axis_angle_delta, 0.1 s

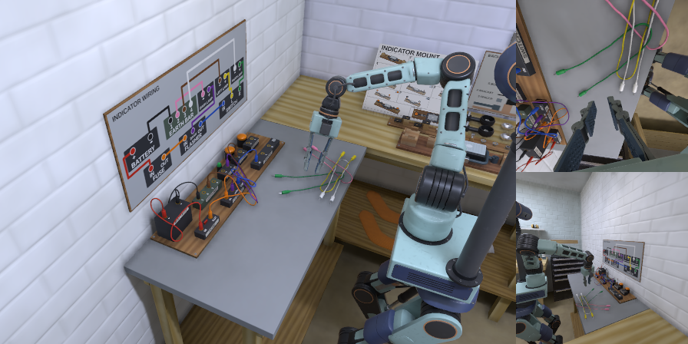R 419 -148 114, 9 36 -93, -95 -24 -19, 28. Base. Camera 147 967 1009, 31 -71 -63, -92 -40 0

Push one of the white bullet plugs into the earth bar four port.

position: -2.5 0.1 -2.3; rotation: 0.67 0.46 -0.58 9.4
base: 0.0 0.0 0.0
